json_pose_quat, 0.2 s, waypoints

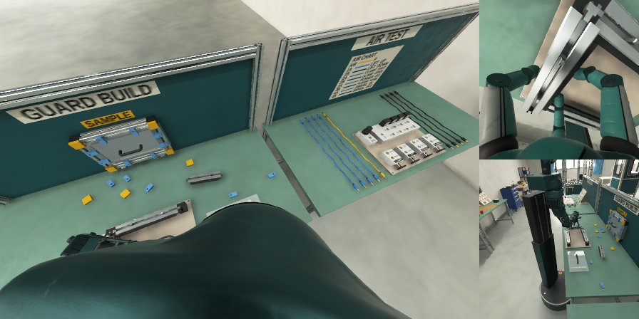R -19 529 85, 1 3 -100, 57 -82 -2, 58, tips 0 -44 153, 29 17 151, -29 17 151. Base. Camera 97 16 842, 52 12 -85, 22 -97 0
{"arm": {"position": [-0.019, 0.529, 0.085], "rotation": [0.011, -0.955, -0.298, -0.009], "gripper": 0.058, "thumb": [0.000, -0.044, 0.153], "index": [0.029, 0.017, 0.151], "middle": [-0.029, 0.017, 0.151]}, "base": [0.000, 0.000, 0.000]}

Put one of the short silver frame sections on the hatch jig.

{"arm": {"position": [-0.017, 0.530, 0.082], "rotation": [0.006, -0.955, -0.298, 0.005], "gripper": 0.042, "thumb": [0.000, -0.021, 0.147], "index": [0.024, 0.003, 0.148], "middle": [-0.024, 0.003, 0.148]}}
